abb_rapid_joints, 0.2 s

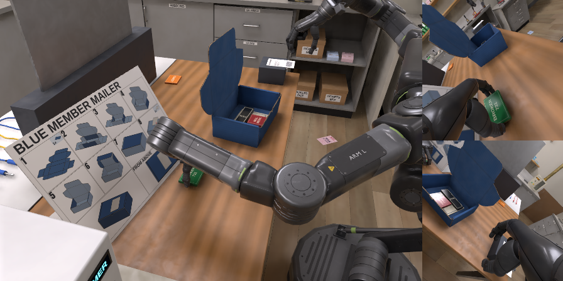R joints 105 65 -70 125 85 -82 41, 430 -217 193, 0 0 -100, 94 34 0, 49, tips 15 14 124, 23 79 125, 6 79 125, -10 40 66, -21 39 59. L joints 73 58 -57 66 110 -87 -75, 528 389 20, 1 -1 -100, -19 98 -1, 70, tips 15 -5 124, 24 -90 125, 7 -90 125, -10 -40 61, -21 -40 55. Torso joints 222. Base. Camera 142 959 637, 40 -70 -59, -87 -49 0
T_ROB_R: MoveAbsJ [105.0,64.9,-70.1,124.8,84.5,-82.5,41.5], vmax, fine, tool0;
T_ROB_R: g_MoveTo 49.5;
T_ROB_R: Set_thumb [15.2,14.4,124.3];
T_ROB_R: Set_index [23.3,78.6,125.1];
T_ROB_R: Set_middle [6.3,79.1,125.0];
T_ROB_R: Set_ring [-9.8,39.9,66.2];
T_ROB_R: Set_little [-21.1,39.4,59.3];
T_ROB_L: MoveAbsJ [73.3,58.0,-56.8,65.6,109.6,-86.8,-74.9], vmax, fine, tool0;
T_ROB_L: g_MoveTo 70.4;
T_ROB_L: Set_thumb [15.1,-5.1,124.5];
T_ROB_L: Set_index [23.9,-90.4,125.1];
T_ROB_L: Set_middle [6.5,-90.4,124.9];
T_ROB_L: Set_ring [-9.8,-40.3,60.8];
T_ROB_L: Set_little [-20.6,-39.7,54.7];
Set_torso [222.3];
Set_base [0.0,0.0,0.0];

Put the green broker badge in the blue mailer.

T_ROB_R: g_MoveTo 49.3;
T_ROB_R: Set_thumb [15.3,14.3,124.3];
T_ROB_R: Set_index [23.3,78.2,125.1];
T_ROB_R: Set_ring [-9.9,39.8,66.1];
T_ROB_R: Set_little [-20.8,39.4,59.3];
T_ROB_L: MoveAbsJ [74.6,58.1,-56.4,65.8,109.5,-88.1,-73.9], vmax, fine, tool0;
T_ROB_L: g_MoveTo 55.7;
T_ROB_L: Set_thumb [15.9,-19.2,124.0];
T_ROB_L: Set_index [23.6,-83.6,125.3];
T_ROB_L: Set_middle [6.3,-83.9,124.2];
T_ROB_L: Set_ring [-9.8,-40.3,58.7];
T_ROB_L: Set_little [-20.0,-39.8,54.2];
Set_base [0.1,0.1,0.0];
